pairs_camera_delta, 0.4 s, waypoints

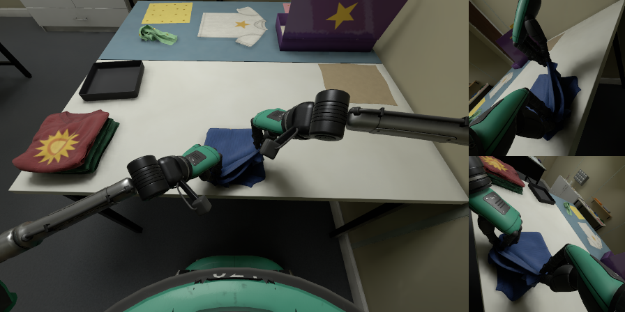R 70 -26 513, -1 52 86, -59 -69 41, 0, tips 14 41 125, 22 53 126, 3 50 126, -12 47 122, -28 49 109. L -55 49 547, 11 42 90, -60 75 -28, 2, tips 15 -36 126, 22 -53 126, 5 -53 127, -13 -48 122, -28 -49 109. Base. Head 0 51. Camera 1298, 0 -54 -84

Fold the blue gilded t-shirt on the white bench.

R: position x=+0 y=+0 z=+0 thumb thumb_x=+4 thumb_y=+34 thumb_z=-17 index index_x=-3 index_y=-22 index_z=-10 middle middle_x=+1 middle_y=-9 middle_z=-5 ring ring_x=+0 ring_y=+0 ring_z=+0 little little_x=+0 little_y=+0 little_z=+0 | L: position x=-2 y=-29 z=-15 rotation rx=-2.7 ry=-2.0 rz=+1.2 grip=-2 thumb thumb_x=+5 thumb_y=-37 thumb_z=-17 index index_x=-3 index_y=+22 index_z=-10 middle middle_x=+0 middle_y=+11 middle_z=-6 ring ring_x=+0 ring_y=+0 ring_z=+0 little little_x=+0 little_y=-1 little_z=+0 | base forward=+0 left=+0 turn_left=+0.0 | head pan=+0.0 tilt=-0.1
